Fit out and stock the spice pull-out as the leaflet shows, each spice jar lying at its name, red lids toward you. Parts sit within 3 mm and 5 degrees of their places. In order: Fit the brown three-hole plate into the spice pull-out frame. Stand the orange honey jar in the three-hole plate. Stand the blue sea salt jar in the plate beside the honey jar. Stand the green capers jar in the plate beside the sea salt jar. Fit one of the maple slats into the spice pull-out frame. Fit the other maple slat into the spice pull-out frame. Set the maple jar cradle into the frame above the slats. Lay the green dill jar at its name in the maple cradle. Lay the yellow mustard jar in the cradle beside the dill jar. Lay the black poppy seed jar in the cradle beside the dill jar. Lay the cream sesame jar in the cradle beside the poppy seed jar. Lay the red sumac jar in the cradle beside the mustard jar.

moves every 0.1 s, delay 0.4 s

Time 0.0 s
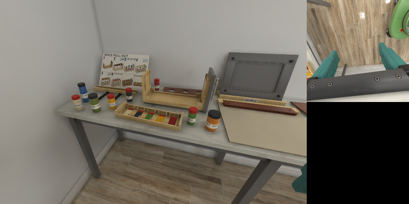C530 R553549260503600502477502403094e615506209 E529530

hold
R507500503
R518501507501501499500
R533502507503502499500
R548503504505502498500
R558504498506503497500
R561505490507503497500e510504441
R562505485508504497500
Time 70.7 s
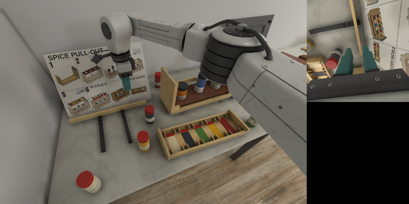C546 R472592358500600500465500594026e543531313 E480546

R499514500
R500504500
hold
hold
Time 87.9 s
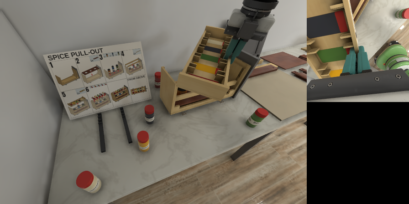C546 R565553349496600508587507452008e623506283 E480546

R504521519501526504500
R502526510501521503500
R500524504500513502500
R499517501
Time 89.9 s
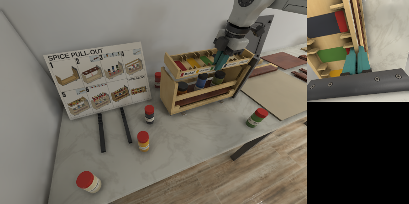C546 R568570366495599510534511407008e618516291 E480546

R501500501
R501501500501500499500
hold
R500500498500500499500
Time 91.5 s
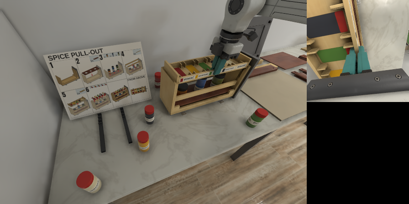C546 R569577366499600501535501406008e614518295 E480546

R500500500500500500512
hold
hold
hold
hold
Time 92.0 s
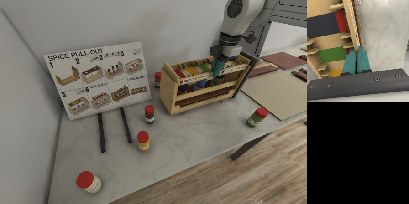C546 R569578366499600501535501406008e614519295 E480546

hold
hold
hold
R500489499
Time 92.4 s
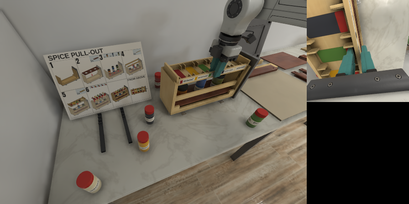C546 R569578366500600501535501406020e614519296 E480546

R500478499500499500500
R502469498502494501500
R506469496504488502540
R520484484506480502540
R534505473508474502540
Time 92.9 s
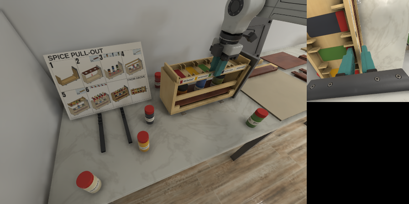C546 R569575366499600501535502406020e614518295 E480546

R541518468510471501540
R539520469511470501540
R537520470511470500540
R537520471512470499535
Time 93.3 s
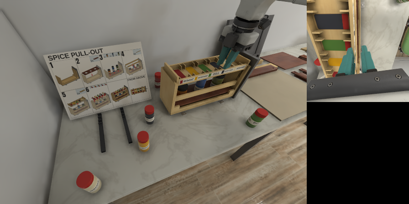C546 R575567361496600508555509417020e619513290 E480546

R536519472512470498500
R535519472513471497500
R535520471514471496500
R536520470514471495500
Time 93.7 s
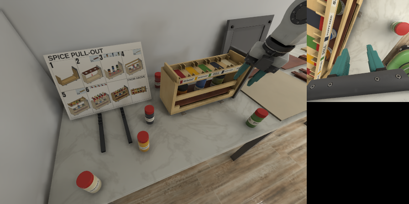C546 R591575348489597521584520450046e639521268 E480546

R538521470514472493500
R539523470514473492500
R535526474514474492500
R528528482513477493500
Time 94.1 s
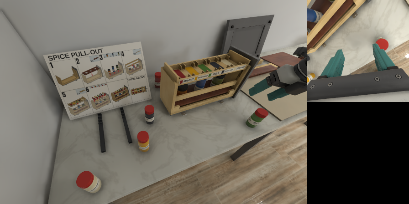C546 R607584336482592534598521494068e649533244 E480546

R514526495510483495500
R502521504506490496500
R497512506
R498504502501499499500
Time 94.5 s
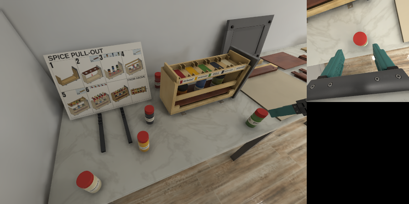C546 R622594325477586545594507535068e651548220 E480546

hold
R500499500
hold
hold
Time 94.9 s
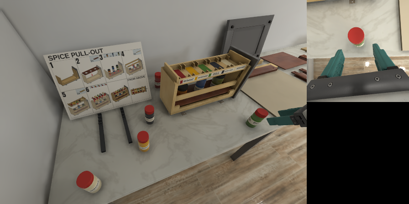C546 R623601325475584548589500547068e649557215 E480546

R498506504
R496513508
R493520512
R493523514e495517515
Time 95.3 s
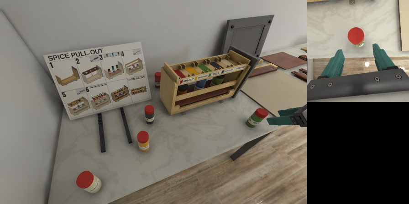C546 R623601325475584549588500547068e649557215 E480546

R493523513499500501500e495516515
R494519511
R496513508
R497510506
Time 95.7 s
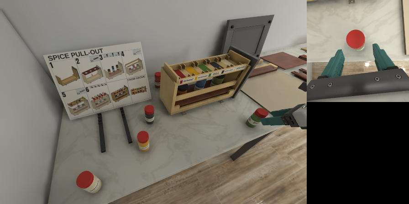C546 R622606329475584549588500547068e648560218 E480546

R498505503
R499502501
hold
R500500500500500500463
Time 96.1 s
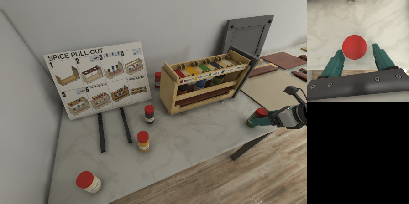C546 R619615334474584548588501547068e646565224 E480546

hold
hold
hold
hold
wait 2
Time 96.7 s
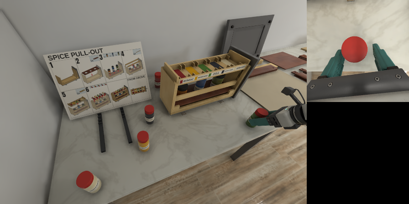C546 R619616334474584548588501547068e646565224 E480546

hold
hold
hold
R500490500501498499500
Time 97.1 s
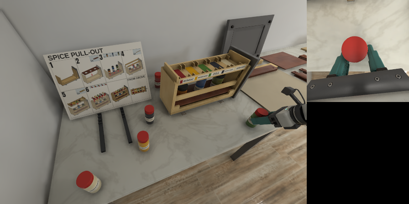C546 R619616334474584548588501547043e646565224 E480546

R500479500502496497500
R496467501506489493500
R490460503510481490500
R483459505512476487500
R476462507513474485500
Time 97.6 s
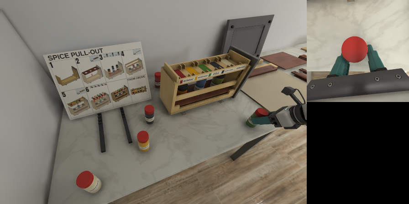C546 R619615334474584548588500548042e646565224 E480546

R473465508513474484500
R475467508513474483500
R476470507514474483500
R476471507514475483500
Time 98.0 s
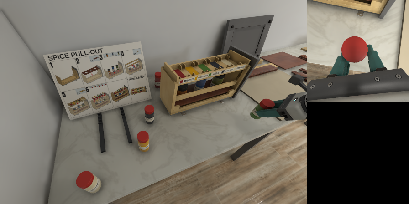C546 R615599335473581552573482566042e649558225 E480546

R477472507514476482500
R478472508514476481500
R477473509514476481500
R477474510514476481500
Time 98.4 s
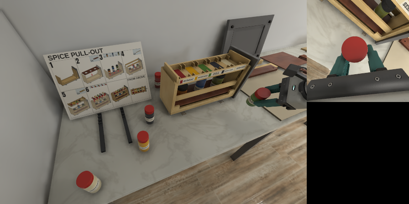C546 R604586339472577557535453581042e650551229 E480546

R476476511514477480500
R476476513514477480500
R476477515514478479500
R477479518515478479500
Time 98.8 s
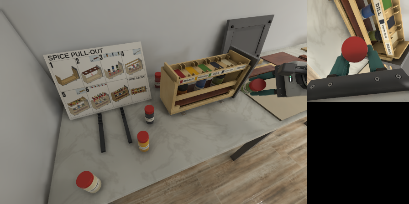C546 R594574342472573562491433574042e651544234 E480546

R476482520515478479500
R477485523514479478500
R478489527514480477500
R480493530515480477500
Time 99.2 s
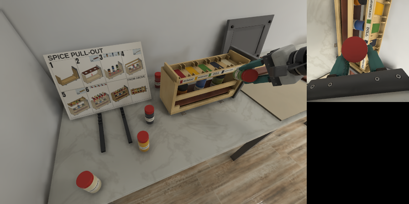C546 R584564348471568567448430549042e650537243 E480546

R482497532515481477500
R483500534515481477500
R484505536514482477500
R485510535513484478500
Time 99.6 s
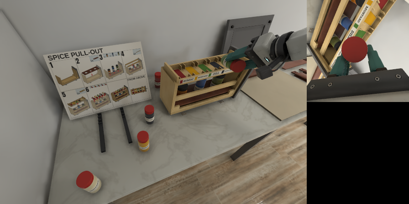C546 R575558358471563572417446514042e646530254 E480546

R489515525511487482500
R494517513508491487500
R499512504504496493500
hold
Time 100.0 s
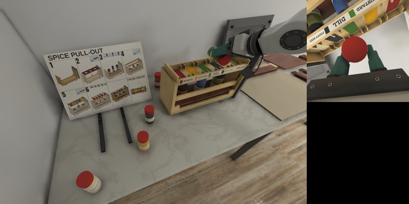C546 R567558372470558576405477480042e640527267 E480546

hold
hold
R501503500
R501508500
